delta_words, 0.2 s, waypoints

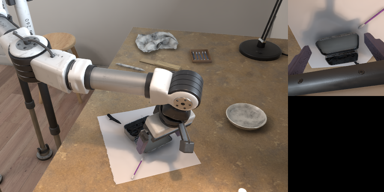R 37 554 567, -20 93 32, -85 0 -53, 110. Camera 592, 0 59 81, 100 1 0

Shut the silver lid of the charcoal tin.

R left 8 up 5 away 13 tipaway 4 tipleft 2
